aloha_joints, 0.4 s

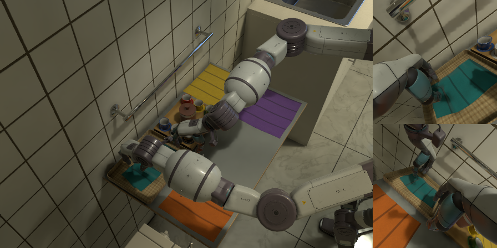R joints 111 4 -97 79 -134 75 -95, 818 220 112, 5 0 -100, 100 -1 5, 62, tips 21 17 153, 30 99 154, 5 100 154. L joints 87 33 -43 55 61 -60 -12, 989 348 83, 2 -1 -100, -94 34 -2, 42, tips 22 -27 153, 30 -89 155, 6 -89 155. Torso joints 445. Base. Camera 507 987 1278, 24 -58 -78, -94 -35 -2
[1.521, 0.574, -0.749, 0.958, 1.059, -1.054, -0.217, 0.35, 0.022, -0.027, 0.153, 0.030, -0.089, 0.155, 0.006, -0.089, 0.155, 1.940, 0.078, -1.697, 1.386, -2.344, 1.303, -1.663, 0.52, 0.021, 0.017, 0.153, 0.030, 0.099, 0.154, 0.005, 0.100, 0.154, 0.445, 0.000, 0.000, 0.000]

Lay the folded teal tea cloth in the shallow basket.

[1.541, 0.490, -0.752, 0.790, 1.045, -0.985, -0.291, 0.35, 0.022, -0.027, 0.153, 0.030, -0.090, 0.154, 0.006, -0.089, 0.155, 1.951, 0.090, -1.693, 1.346, -2.340, 1.261, -1.708, 0.52, 0.021, 0.017, 0.153, 0.030, 0.100, 0.154, 0.005, 0.100, 0.154, 0.445, 0.000, 0.000, 0.000]
